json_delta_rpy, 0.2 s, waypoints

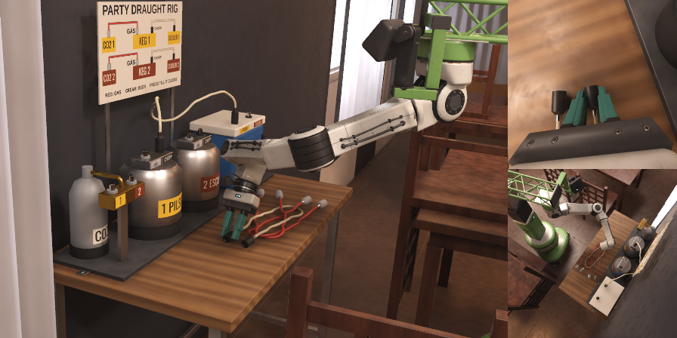R 844 35 19, 17 50 -85, 94 -34 -1, 24. Camera 591 1581 696, 12 -95 -29, -99 -14 6

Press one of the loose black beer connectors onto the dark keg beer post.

{"arm": {"rotation": {"roll": 0.0, "pitch": -0.1, "yaw": 0.0}, "grip": 0.00}}
